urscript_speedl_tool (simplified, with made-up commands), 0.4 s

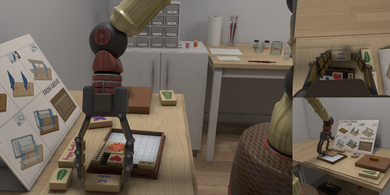R -86 372 530, -2 92 -39, -100 0 6, 83. Camera 1216, 0 36 93, 100 -1 0

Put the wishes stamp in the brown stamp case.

speedl(in_tool([-0.003, -0.001, 0.008, 0.00, 0.00, 0.00]), a=5)
rq_move(128)
